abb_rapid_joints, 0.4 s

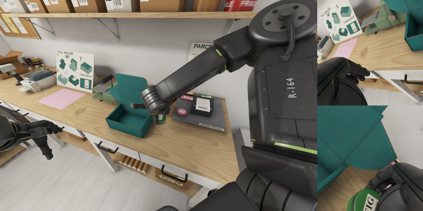R joints 138 32 -136 130 -101 75 -51, 448 -178 981, 1 -1 -100, 78 -63 1, 47, tips 11 3 104, 18 62 105, 3 64 105, -10 60 102, -23 60 92. L joints 137 61 -123 135 76 -70 76, 436 198 1036, 0 0 -100, -100 0 0, 81, tips 13 10 103, 18 -89 104, 3 -90 105, -11 -90 102, -24 -88 86. Torso joints 667. Base. Head -24 40. Camera 130 -34 1346, 70 -31 -65, -41 -91 0
T_ROB_R: MoveAbsJ [137.8,32.1,-136.2,130.5,-101.3,75.3,-51.3], vmax, fine, tool0;
T_ROB_R: g_MoveTo 47.4;
T_ROB_R: Set_thumb [11.5,3.2,104.2];
T_ROB_R: Set_index [18.1,61.9,105.4];
T_ROB_R: Set_middle [3.1,64.4,105.3];
T_ROB_R: Set_ring [-10.4,60.3,102.3];
T_ROB_R: Set_little [-23.0,59.9,91.8];
T_ROB_L: MoveAbsJ [137.5,60.6,-122.9,135.5,76.2,-69.9,75.9], vmax, fine, tool0;
T_ROB_L: g_MoveTo 80.6;
T_ROB_L: Set_thumb [12.7,10.3,103.3];
T_ROB_L: Set_index [17.7,-89.0,104.2];
T_ROB_L: Set_middle [3.3,-89.5,105.2];
T_ROB_L: Set_ring [-10.5,-90.1,102.1];
T_ROB_L: Set_little [-23.7,-87.9,85.7];
Set_torso [666.6];
Set_base [0.0,0.0,0.0];
Set_head [-24.1,40.1];

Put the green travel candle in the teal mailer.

T_ROB_R: MoveAbsJ [128.9,13.8,-129.6,108.0,-93.4,73.2,-56.0], vmax, fine, tool0;
T_ROB_R: g_MoveTo 32.7;
T_ROB_R: Set_thumb [11.7,22.3,103.2];
T_ROB_R: Set_index [17.6,53.0,103.7];
T_ROB_R: Set_middle [3.4,58.6,104.3];
T_ROB_R: Set_ring [-10.3,57.2,101.5];
T_ROB_R: Set_little [-23.0,59.7,91.8];
T_ROB_L: MoveAbsJ [137.5,60.7,-122.9,135.5,76.2,-69.9,75.8], vmax, fine, tool0;
Set_head [-23.9,40.1];
